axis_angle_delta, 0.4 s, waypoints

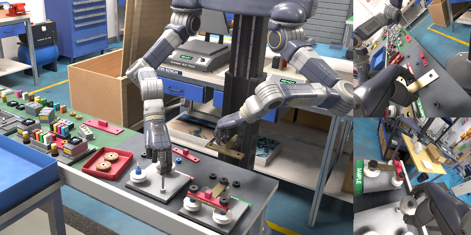R 613 47 120, 0 -1 -100, 70 72 -1, 46, tips 15 15 125, 24 77 125, 6 75 125, -10 42 56, -22 42 51. L 423 180 151, 0 0 -100, 0 100 0, 22, tips 15 -28 124, 24 -65 125, 6 -65 125, -10 -43 56, -22 -42 51. Base. Camera 1419 593 746, -77 -48 -43, -54 84 3

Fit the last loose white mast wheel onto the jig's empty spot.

right position: 0.1 -0.2 -0.7; gripper: 3.1; thumb: 0.1 2.0 -0.3; index: -0.1 -1.0 -0.1; middle: 0.0 -0.9 -0.2; ring: 0.0 0.0 0.0; little: 0.1 -0.1 0.1
left position: 0.0 0.0 0.0; rotation: 0.93 -0.35 0.09 0.1; gripper: 0.7; thumb: 0.2 -2.3 -0.8; index: -0.1 1.1 -0.3; middle: -0.1 1.1 -0.4; ring: 0.0 0.1 0.0; little: 0.0 0.0 0.0
